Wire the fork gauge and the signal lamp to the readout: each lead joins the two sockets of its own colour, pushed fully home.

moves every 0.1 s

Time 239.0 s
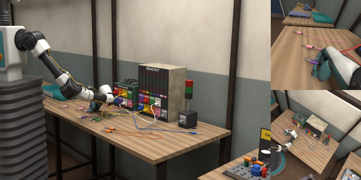C512 R422648755456589491479500598003t518533606i519559608m506543574r490540567l479539559e409588674

Rt500503498i500496498m500500499r500500498l500500499
Rt500508496i501492495m500500497r500500497l501500497
Rt501511495i502490494
R499499501t500506497i501494497m500500497r500500497l501501497
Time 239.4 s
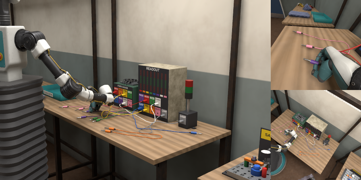C512 R422648755456589490479500598001t518534605i519557607m506544571r490540564l479539557e409588674

Rt501504499i501496499m500500497r500500497
R499497500t501505498i501495498m500500497r500500497l500500498
R499486496500498500500t500507497i501493497m500500497r500500497l500500498
R499475489500495500500m500500497l500501498
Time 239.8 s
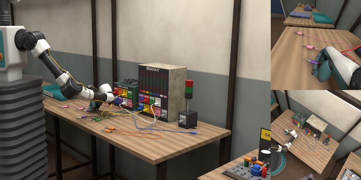C512 R422645754456589490477500597001t518534606i519558608m506544567r490540560l479540554e410588673

R498470472500487500500m500500497r500501497l500501498
R496473455500478501500t501508496i502491495m500500497l500501498
R496477444500473501500t502510495i502490494r500501498
R496482443499473501500t502512494i502488493m500501498r500501498l500501499
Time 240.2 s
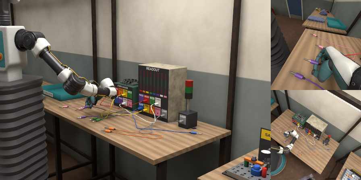C512 R421636737460589479453500588001t518534606i519557607m506544564r490541558l478541552e416580662

R496486448499475501500t502513493i503487493
R496488457499479501500t502515492i503486492r500501499
R497491468499484501500i503485491r500502499
R497493479500489500500
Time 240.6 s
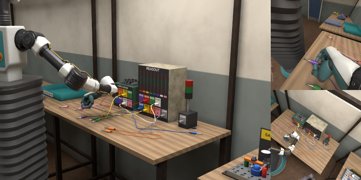C512 R420631717468589466427500569001t518534606i519557607m506545563r490543556l478542551e420571654

R498496490t502514492i503487492
R499498497t501509495i501491495m500501499l500500499
R499499500499500501500t500506497i501494497
hold
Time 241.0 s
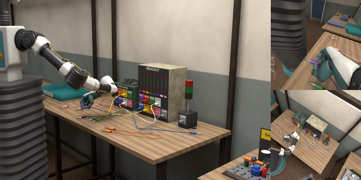C512 R420631715469589466425500566002t518534606i518557608m506545562r490543556l478542550e421570652

hold
Rt501506497
B500499501
B498497505
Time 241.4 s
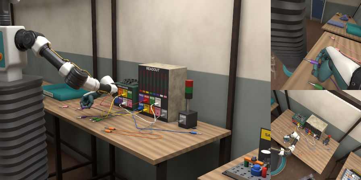C512 R420631715469588465425500566002t518534606i518557608m506546562r490543556l478542550e421570653

B495492511
R500499500 B492487519
B489481526
B487477532
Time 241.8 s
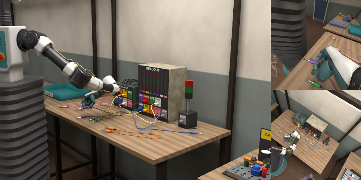C512 R423631716471588464422500563002t518534606i518557608m506546562r490543556l478542550e427570654

B485473538
B483470542
B481467546
B481466547
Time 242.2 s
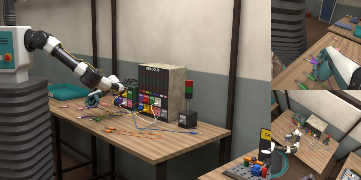C512 R430631718476588460414500551002t518534606i518557608m506546562r490543556l478542550e440570656

B481465549
B481464550
B481464549
B481467546
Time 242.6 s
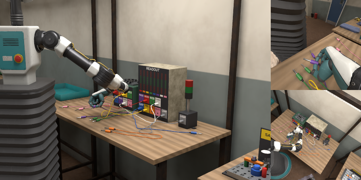C512 R436631720482588457408500539002t518534606i518557608m506546562r490543556l478542550e456570662

B482469544
B484472540
B487476534
B489480528
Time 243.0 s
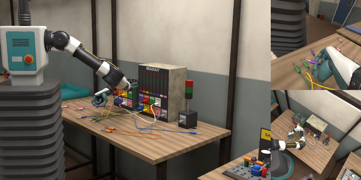C512 R441631724487588455404500527002t518534606i518557608m506546562r490543556l478542550e468570668

B491485521
B494490514
B497495507
hold
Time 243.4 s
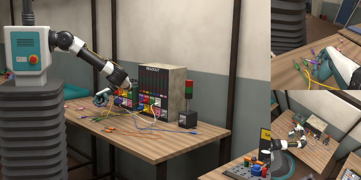C512 R443631725489588455403500524002t518534606i518557608m506546562r490543556l478542550e473570670

hold
hold
hold
hold
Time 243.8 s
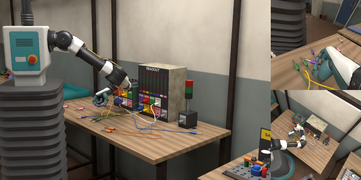C512 R443631725489588455403500524002t518534606i518557608m506546562r490543556l478542550e473570670

hold
hold
hold
R503497498501494497500
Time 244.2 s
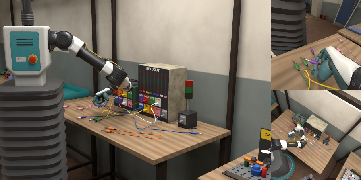C512 R443631725489588455403500524002t518534606i518557608m506546562r490543556l478542550e473570670

R509497496503486495500
R516495495506478492500
R520494494508473490500
R522494493508469490500
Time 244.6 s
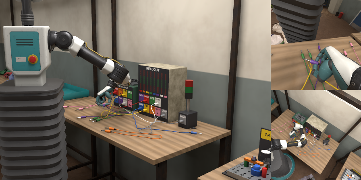C512 R451629723514592464401512490002t518534606i518557608m506546562r490543556l478542550e475567672

R522494492508468492500
R522494493507467493500t501507497i502492496m500500501l501500501
R522494494505466493500t501506497i502493496
R521494496503467493500i501493496
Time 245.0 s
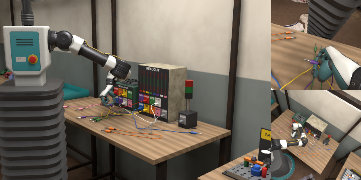C512 R462628721537592485419524447002t518534606i519557608m506546563r490543556l478542551e478561672

R521494496502467494500t501507497i501492496
R521494497500467494500t501506497i501493496
R520495497499467495500
R519495499498468495500t501507497i501492496
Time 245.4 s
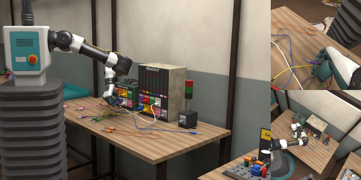C512 R471626721545589504449529419002t518534606i519557608m506546563r490543556l478542551e481555672

R519495499496468496500i501493496
R518494500495468496500i501492496
R517494500494467495500i501493496
R516495501493468495500
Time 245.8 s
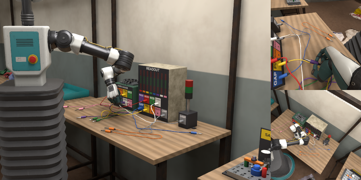C512 R480624721545587522500524403002t518534606i519557608m506546563r490543556l478542551e483549672

R516495502492468495500t501506497
R516494503491468495500
R516495503490469494500
R519498507490470493500
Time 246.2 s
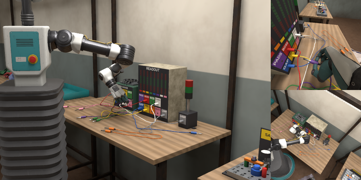C512 R487623723540587530545509411002t518534606i519557608m506546563r490543556l478542551e485541673

R522500511490473493500
R524504516494482495500t501507497i501492496
R524508519498492498500t501509496i501491495
R519507517t501507497i501492496
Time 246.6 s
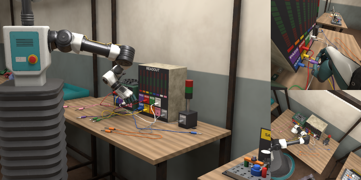C512 R496625728538587532564500423002t518534606i519557607m506546563r490543556l478542551e485543672

R512503512t501509496i501491495
R506500506t501508496i501492495m500500499
R502499503500500499500t501506497i501493496
Rt500508497i502492497
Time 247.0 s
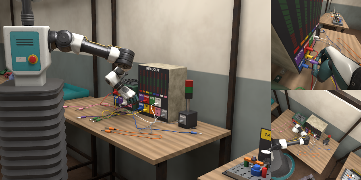C512 R500626732538587532565500424002t519534606i519557607m506546562r490543556l478542551e484546672

hold
Ri501492496
hold
hold
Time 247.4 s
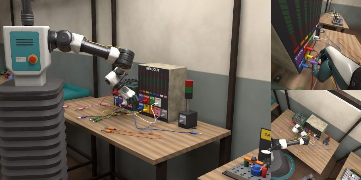C512 R500626732538587532564500424002t518534606i519557608m506546562r490543556l478542551e484547672

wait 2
R500498501
R503499501
R505499502
R504499503
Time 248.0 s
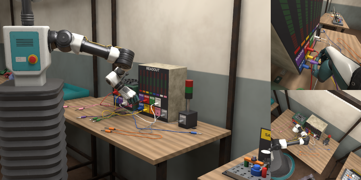C512 R501626732538587532564500423002t518534607i518557608m506546562r490543556l478542551e484547672

R503498503t501511495i502490495m500500501
R502497503500500500500t501512494i502489494
R501495503t502514493i503487493
R501494503t502516491i503486491
